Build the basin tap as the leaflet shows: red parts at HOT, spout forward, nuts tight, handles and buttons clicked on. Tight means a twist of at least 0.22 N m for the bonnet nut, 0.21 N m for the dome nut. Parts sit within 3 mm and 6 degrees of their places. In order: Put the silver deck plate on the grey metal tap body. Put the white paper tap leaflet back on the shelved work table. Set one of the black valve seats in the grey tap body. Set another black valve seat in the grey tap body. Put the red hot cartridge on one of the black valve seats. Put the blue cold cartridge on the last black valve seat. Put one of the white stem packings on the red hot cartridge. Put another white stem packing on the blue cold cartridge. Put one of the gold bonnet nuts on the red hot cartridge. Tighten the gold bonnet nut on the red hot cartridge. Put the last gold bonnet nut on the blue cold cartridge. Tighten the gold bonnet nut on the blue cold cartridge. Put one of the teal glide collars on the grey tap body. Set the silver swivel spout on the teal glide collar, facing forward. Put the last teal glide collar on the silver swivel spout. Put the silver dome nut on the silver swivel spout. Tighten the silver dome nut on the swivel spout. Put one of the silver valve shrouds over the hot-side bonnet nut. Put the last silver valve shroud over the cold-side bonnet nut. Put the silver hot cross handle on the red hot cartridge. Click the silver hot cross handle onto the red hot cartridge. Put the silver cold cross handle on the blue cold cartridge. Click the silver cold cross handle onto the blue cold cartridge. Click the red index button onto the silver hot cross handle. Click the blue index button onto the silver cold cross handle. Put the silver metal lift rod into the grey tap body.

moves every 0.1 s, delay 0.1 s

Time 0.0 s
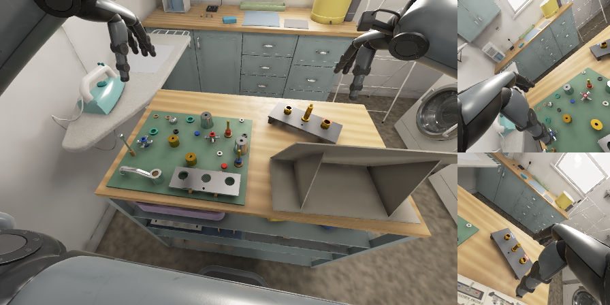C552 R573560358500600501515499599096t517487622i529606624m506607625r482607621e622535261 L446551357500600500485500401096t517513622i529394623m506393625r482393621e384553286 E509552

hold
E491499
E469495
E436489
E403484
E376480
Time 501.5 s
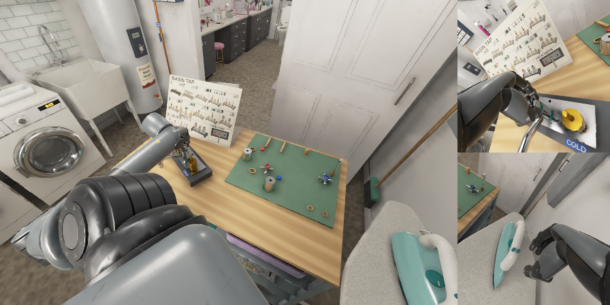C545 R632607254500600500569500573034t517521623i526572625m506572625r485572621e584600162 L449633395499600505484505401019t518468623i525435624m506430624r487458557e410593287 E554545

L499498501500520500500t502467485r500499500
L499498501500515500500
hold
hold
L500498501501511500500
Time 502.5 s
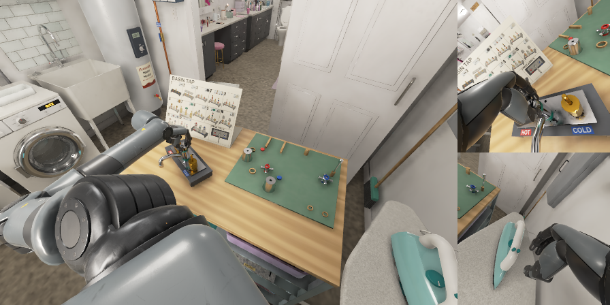C545 R632607254500600500569500573034t517521623i526572625m506572625r485572621e584600162 L449633395501600504448504414019t517468623i525435624m506430624r486457557e405583290 E554545

L500499501500511500500
L499499501500520500500
L500498501501515500500
hold
hold
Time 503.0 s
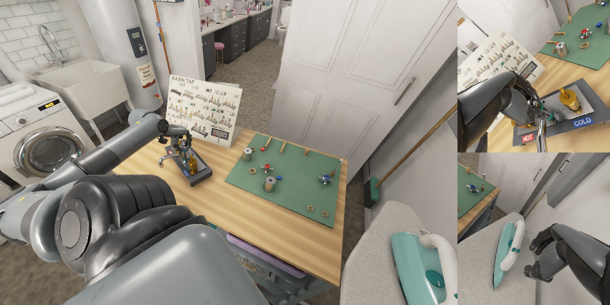C545 R632607254500600500569500573034t517521623i526572625m506572625r485572621e585600162 L449633394501600503433503426019t517468623i525436624m506429624r486457557e404580292 E554545

L501498502
L501498502500502500500
L500499502500511500500
L500499502500519500500
L500498501500515500500e501494511
hold
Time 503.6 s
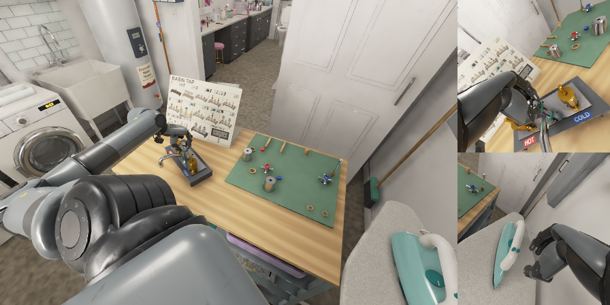C545 R632607255500600500569500573034t517521623i526572625m506572625r485572621e584600162 L449633395501600503423502436019t517468623i525436624m506430624r486457557e404579295 E554545

hold
hold
L501499502501511500500
L501498502501520500500
L501498502500515499500
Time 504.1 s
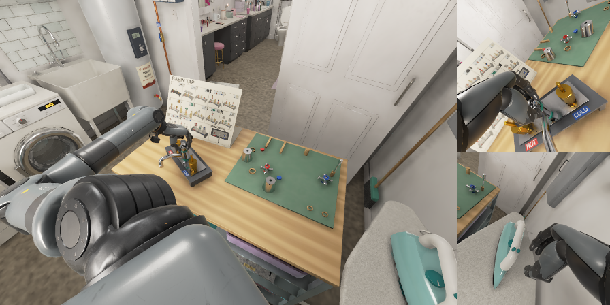C545 R632607254500600500569500573034t517521623i526572625m506572625r485572621e584600162 L448634395501600503417502445019t517468623i525436624m506430624r486457557e405579297 E554545

hold
hold
hold
L501498501500511500500
L501498501500520500500
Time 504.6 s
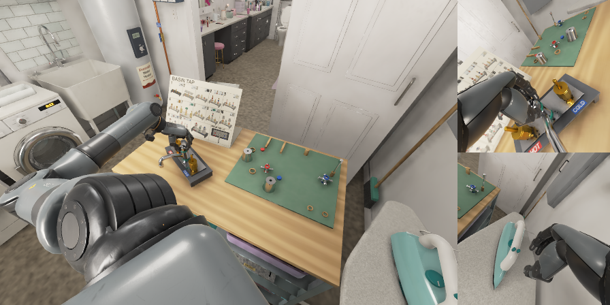C545 R632607254500600500569500573034t517521623i526572625m506572625r485572621e584600162 L448634395502600502411502455019t517468623i525436624m506430624r486457557e406579300 E554545

L501498502501515500500
hold
L502498501500502500500
hold
hold
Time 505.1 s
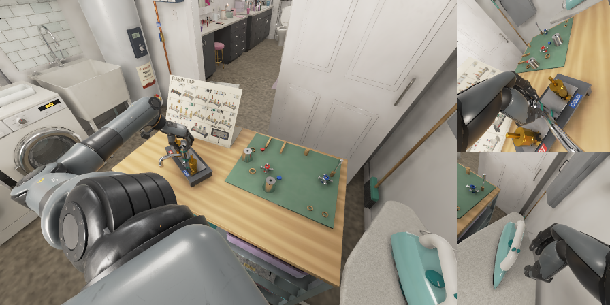C545 R632607254500600500569500573034t517521623i526572625m506572625r485572621e584600162 L448634395501600502404502473019t518468623i525436624m506430624r486457557e408579305 E554545

L502498501500511499500
L501498501500520499500
L501498502501515500500
L502498501501506500500
hold
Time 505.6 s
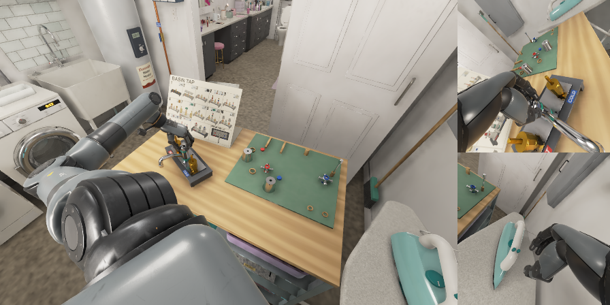C545 R632607254500600500569500573034t517521623i526572625m506572625r485572621e584600162 L447634395502600501400502491018t518468623i525436624m506431624r486457557e410579309 E554545

L502498501
L502498501500503500500
L502498501500511500500e504494513
L501498501500519500500
L501498502500515500500
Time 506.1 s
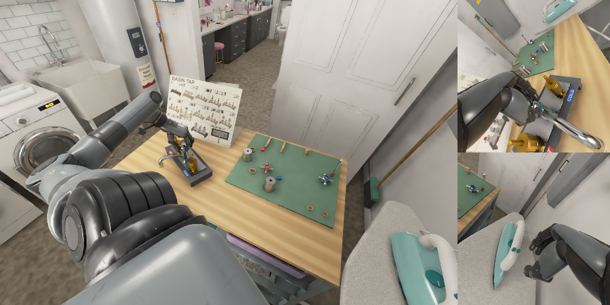C545 R632607254500600500569500573034t517521623i526572625m506572625r485572621e585600162 L447634395501600501400501498018t519468623i525436624m506431624r486457557e411578312 E554545

Lt500467484i499514495
L502498502
hold
Lt499475490i499510497m500512496
Lt499492498i500504499m500504499
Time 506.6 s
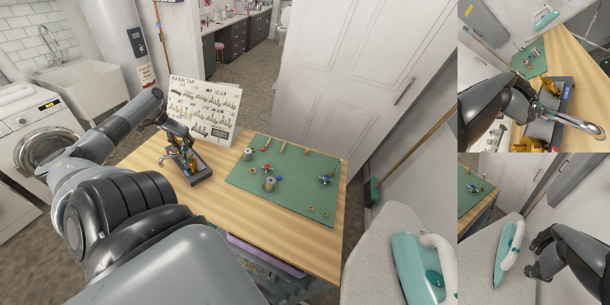C545 R632606254501600500569500573034t517521623i526572625m506572625r485572621e585600162 L447634395501600500401501511016t519467623i525438624m506430624r486457557e412577315 E554545

L503498502500499500500t500501500i500499500m500500501
L503498502500491500500t500501500m500499500
L502499502501481500500t500501500i500498500m500498500
L502499502501470500500t500501499i500498500m500497499
L502500501500462500500t499505499i500495500m500494500r500501501
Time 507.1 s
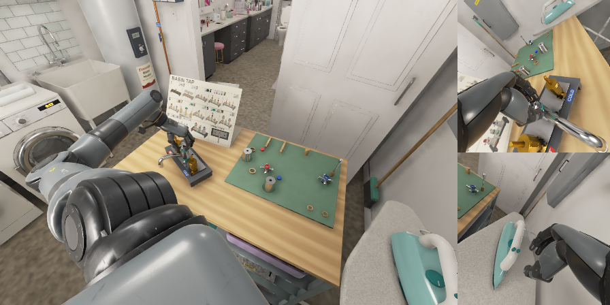C545 R632607254500600500569500573034t517521623i526572625m506572625r485572621e584600162 L448633395501600501400501491023t520472624i525435624m506428624r486457557e410577311 E554545

L502500499500459500500t498510499i501490500m500492500r500501505
L502499499501460500500t497511500i501488500m500495501r500503507
L502499499501466499500t498507500i501493500m500499500r500502507
L502500500501475499500t499502500i500498500m500503500r500501505
L501501500500487500500t500499500m500504500r500500503
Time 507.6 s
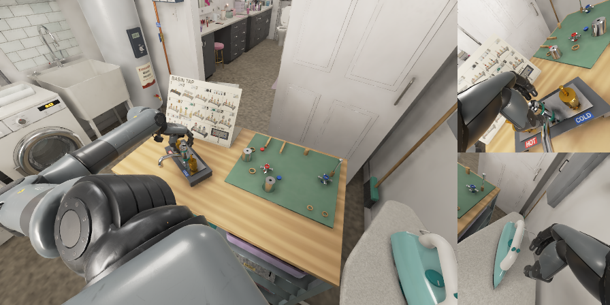C545 R632607254500600500569500573034t517521623i526572625m506572625r485572621e584600162 L449633395501600503428503430044t517483623i526424624m506422624r487460564e403578295 E554545

L500501500500496500500
Lr500500501
hold
Lt500498500i500502500m500503500
Lt500496500i500504500m500505500
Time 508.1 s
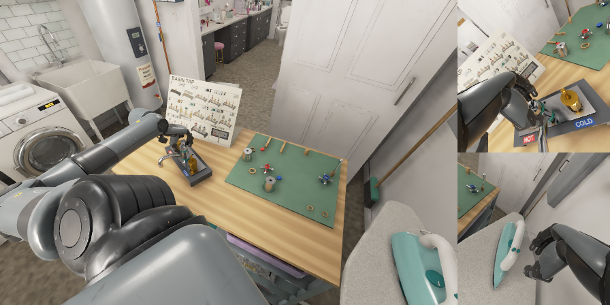C545 R632607254500600500569500573034t517521623i526572625m506572625r485572621e584600162 L449633395501600504434503425041t517482623i526424624m506425624r487460566e403578293 E554545

hold
Lt500496500i500504500m500505500
Li500503500m500505500
Lt500497500i500503500m500501500
Lt500497501i500503501m500499500
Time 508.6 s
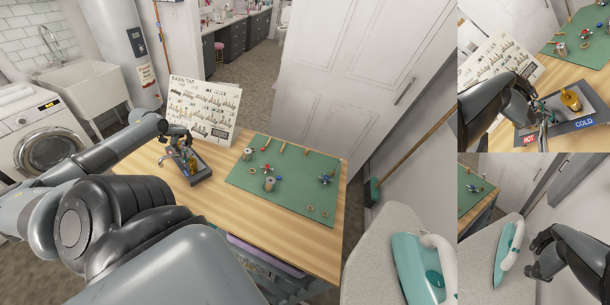C545 R632607254500600500569500573034t517521623i526572625m506572625r485572621e584600162 L449633395501600504434503425030t517477623i526430624m506431625r487460566e403578293 E554545

Lt500497500i500503500
Lt499496500i500504500
Lt499495500i499505500
hold
Lt500501500i500501500m500501500
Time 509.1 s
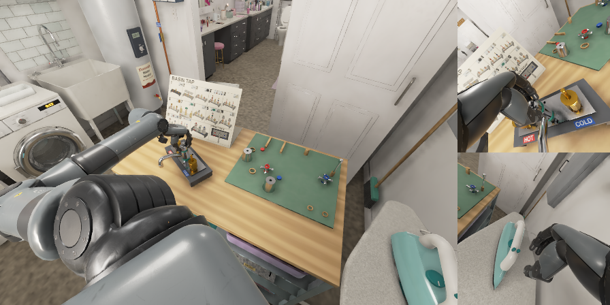C545 R632607254500600500569500573034t517521623i526572625m506572625r485572621e584600162 L449633395501600504434503425024t517473624i525434625m506429625r487460566e403578293 E554545

Lt502487497i500506498m500508498r500500499
Lt503474490i499513495m500514495r500500497
L500500500500501500500t505465484i499518493m500518492
L499500500500507500500t504469487i499516495m500515494r500500497e499494505
L499499500500514500500t502476491i499513496m500513495r500500497
L499499500500517500500
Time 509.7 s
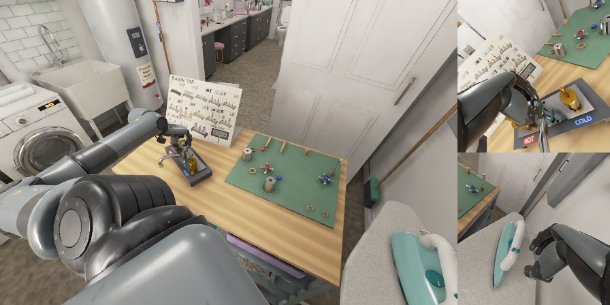C545 R632607254500600500569500573034t517521623i526572625m506572625r485572621e584600162 L449633395501600503428503430019t518469623i525435624m506431624r487460563e403577294 E554545

L500499500500516500500t501473490i499516495m500515495r500500497
L500499500500510500500t501470487i499518494m500516494r500500497
Lt501467485i498520493m500517493
Lr500499497
hold
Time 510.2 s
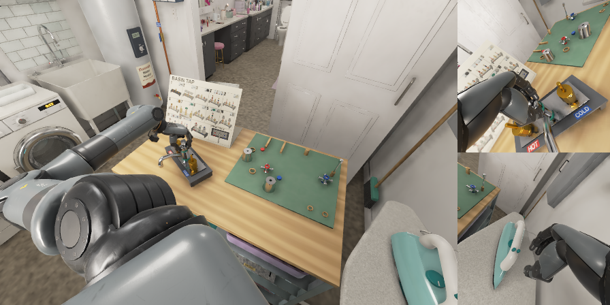C545 R632607254500600500569500573034t517521623i526572625m506572625r485572621e584600162 L449633395502600503417503444019t520470623i525435625m506432624r487460559e404577298 E554545

L500499499500501500500t500467485
Lr500499499
L500500500500507500500
L500500500500516500500
L500499499500518500500
L500499500
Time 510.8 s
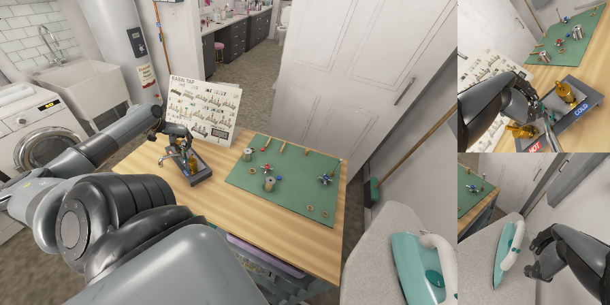C545 R632607254500600500569500573034t517521623i526572625m506572625r485572621e584600162 L448633395502600503412503453019t520469623i525436625m506432624r487458557e405577300 E554545

L500499501500503500500t499467485i499516494m500518493r500499500
hold
hold
Lt498483494i499508497m500509497
Lt501500500i500501500m500501500r500501500
Lt500501500i500499500m500499500
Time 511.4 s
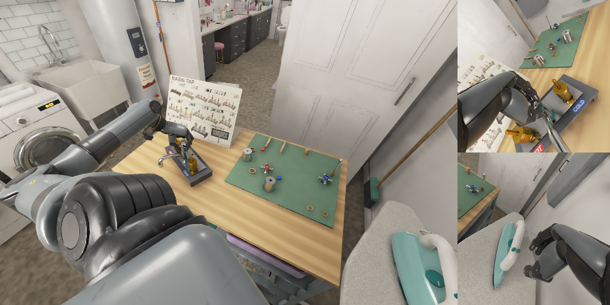C545 R632607254500600500569500573034t517521623i526572625m506572625r485572621e584600162 L448633395502600502408503461019t520470623i525437624m506432625r486457557e406577302 E554545

Lt500501500i500499500m500499500
Lt499501500i500498500m500498500
Lt499502500i500497500m500498500
Lt498509500i501489500m500491500r500501504
Lt497511500i501488500m500493500r500502506
Lt497509500i501491500m500496500r500501508
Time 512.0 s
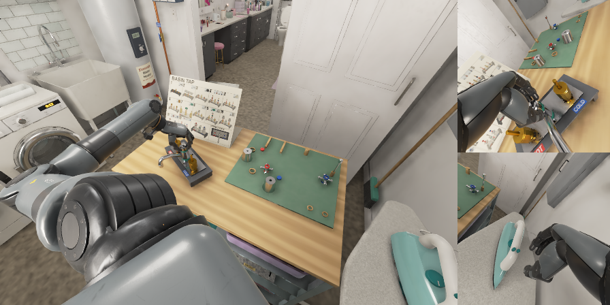C545 R632607254500600500569500573034t517521623i526572625m506572625r485572621e584600162 L448633395502600502408503461028t520475623i525432625m506427625r487458557e406577302 E554545

L500500499t498503500i500498500m500501500
Lm500503499r500500504
hold
L500497500
L500492500r500500501
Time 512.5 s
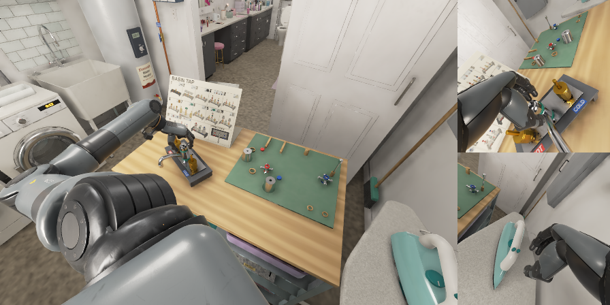C545 R632607254500600500569500573034t517521623i526572625m506572625r485572621e584600162 L448633395502600502408503461041t517482623i526425625m506425624r487460566e406577302 E554545

L500487500
L499485499
L500488500e497492501
L500495500e498494501
Le500499501
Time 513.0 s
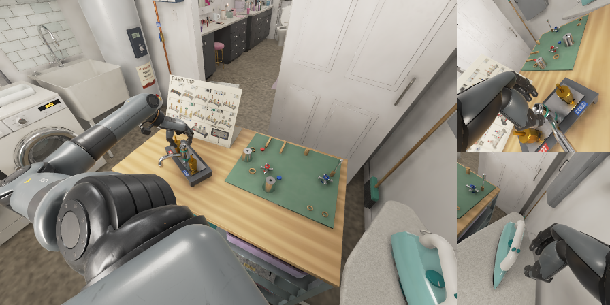C545 R632607254500600500569500573034t517521623i526572625m506572625r485572621e584600162 L448627395502600502408503461040t517482623i526425625m506425624r487460567e404575302 E554545

L500500500
hold
Le503508499
Le509523498
L501500499e515534498
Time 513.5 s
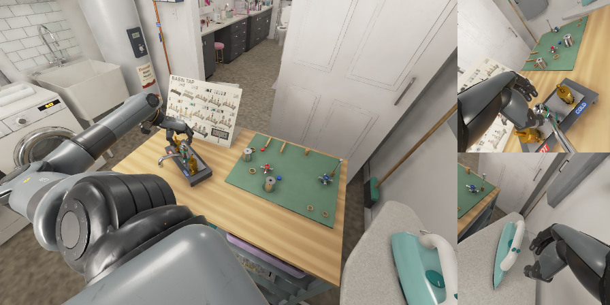C545 R632607254500600500569500573034t517521623i526572625m506572625r485572621e584600162 L448627395502600502408503461040t517482623i526425625m506425624r487460567e405576302 E554545

L502501500e520537499
Le523536501
L501501500499501500500e526534503
L501501499e527530504
Le519519503
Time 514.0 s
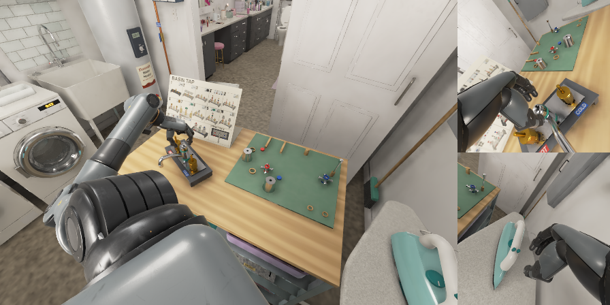C545 R632607254500600500569500573034t517521623i526572625m506572625r485572621e584600162 L448627395502600502408503461040t517482623i526425625m506425624r487460567e416594301 E554545

L501500500500500501500
hold
hold
hold
L500493500t500503500i500497500m500496500
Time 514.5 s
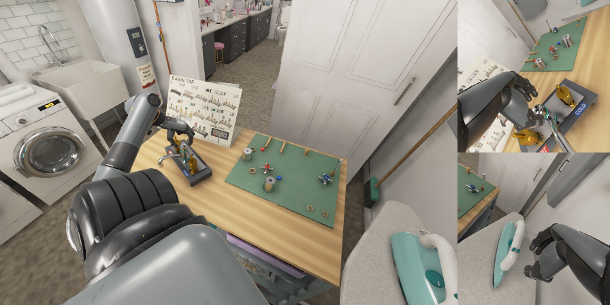C545 R632607254500600500569500573034t517521623i526572625m506572625r485572621e584600162 L448627395501600502408502461040t517482623i526425625m506425624r487460567e421599302 E554545

L503487500t500508500i501492500m500491500
L517486502
L533489504
L547498507
L557507508500499501500
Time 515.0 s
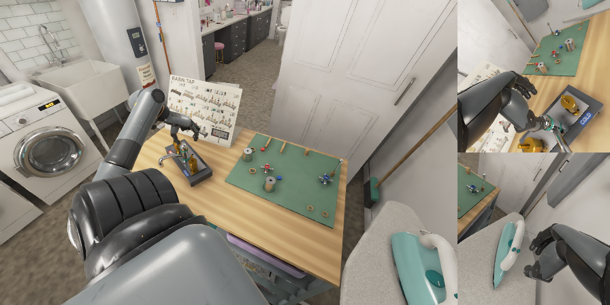C545 R632607254500600500569500573034t517521623i526572625m506572625r485572621e585600162 L453622396502600502408502461054t517488624i527418625m506417624r487460567e422599305 E554545

L561511508
L561512508
L560512508
L560511508500499500500
L560511508
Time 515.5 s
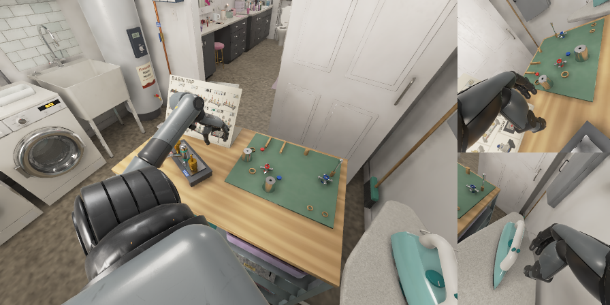C545 R632607254500600500569500573034t517521623i526572625m506572625r485572621e584600162 L487628401501600502408501460056t517490623i527417625m506416624r487460567e432602314 E554545

L559512508
L554512507501500500500
L546511506
L529512503501499500500
L512513501
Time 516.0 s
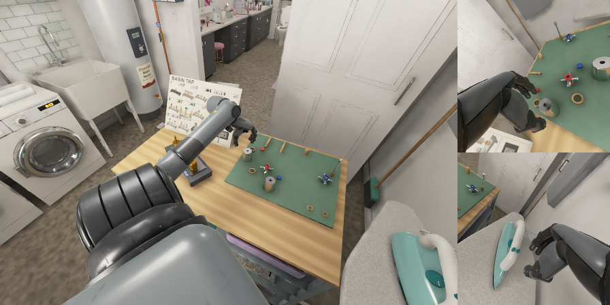C545 R632607254500600500569500573034t517521623i526572625m506572625r485572621e584600162 L517634405501600501409501460056t517490623i527417625m506416624r487460567e447603324 E554545

L502509500
hold
hold
hold
L500505500t500498500i500502500m500502500
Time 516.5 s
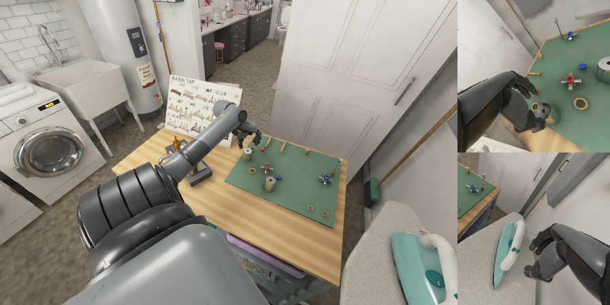C545 R632607254500600500569500573034t517521623i526572625m506572625r485572621e585600162 L520637405501600502409501459056t517490623i527417625m506416624r487460567e450604324 E554545

L500510500
L500517499
L499521500
L499522500
L500520499500501500500
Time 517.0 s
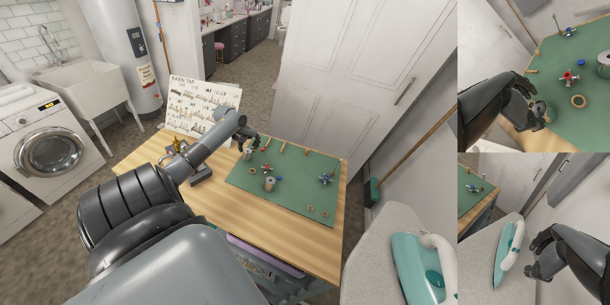C545 R632607254500600500569500573034t517521623i526572625m506572625r485572621e584600162 L520644405501600502409501459053t517488623i527419625m506418624r487460567e450606323 E554545

L500515499
L500508500
L500503500
hold
L500500500
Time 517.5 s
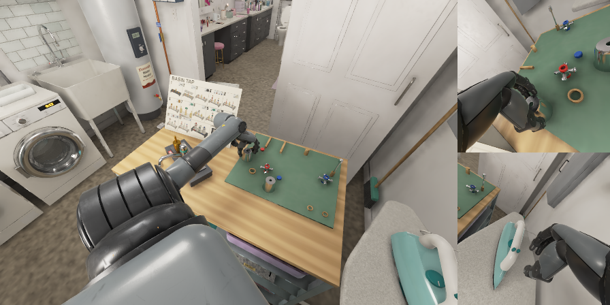C545 R632607254500600500569500573034t517521623i526572625m506572625r485572621e584600162 L520651405501600502408501460053t517488623i527419625m506418624r487460567e451607322 E554545

hold
Lt500497500i500503500m500502500
Lt500495500i500505500m500505500
hold
Lt500496500i500505500m500504500
Lt500496500i500505500m500504500
Li500505500m500504500
Lt500501500i500501500m500504500
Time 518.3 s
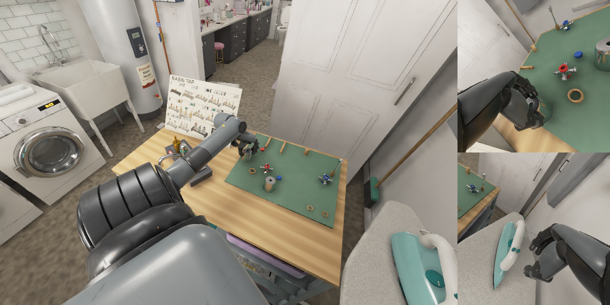C545 R632607254500600500569500573034t517521623i526572625m506572625r485572621e584600162 L520651405501600502409501460041t517483624i526426625m506424624r487460567e451607322 E554545

Lt500495500i500502500m500501500r500500499
Lt501488498i500505499m500503499r500500497
Lt501482497i499507499m500505499
Lt501484497m500506498r500500497
L500497500t501484497i499509498m500509498r500500497
L500494500i499510498r500500497
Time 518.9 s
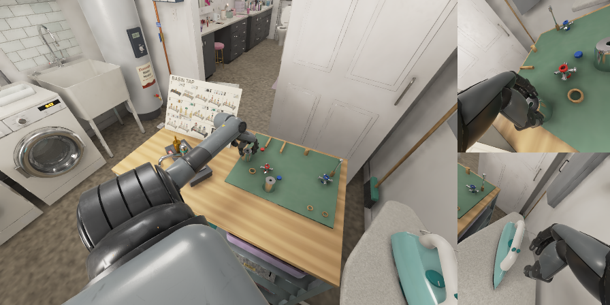C545 R632607254500600500569500573034t517521623i526572625m506572625r485572621e584600162 L520651405501600502408501460038t517481623i526426625m506425624r487460563e451607322 E554545

L500490500r500500497
L500487500m500508498r500500497
L500488500
L500491500r500499497
hold
